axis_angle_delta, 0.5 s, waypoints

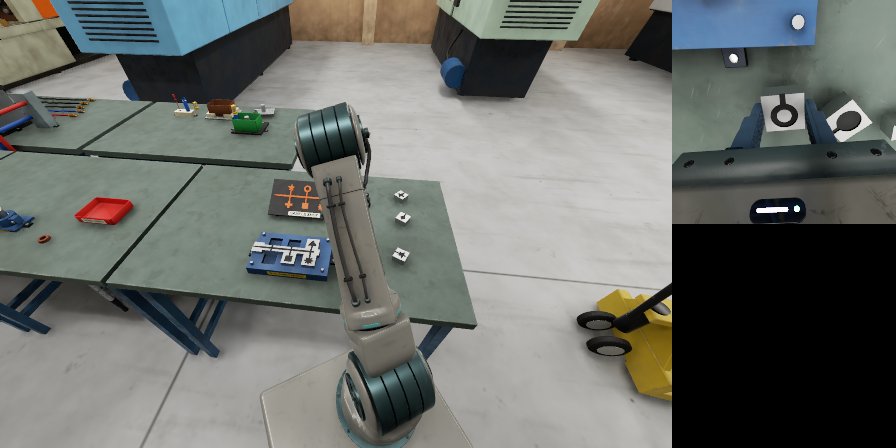R 499 -158 39, 1 -1 -100, 89 -45 1, 44. Base. Camera -1 117 735, 64 -28 -72, -40 -92 0

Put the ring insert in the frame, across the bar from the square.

position: 2.9 5.8 7.3; rotation: 0.00 0.00 1.00 27.8; gripper: 3.4
base: 0.0 0.0 0.0
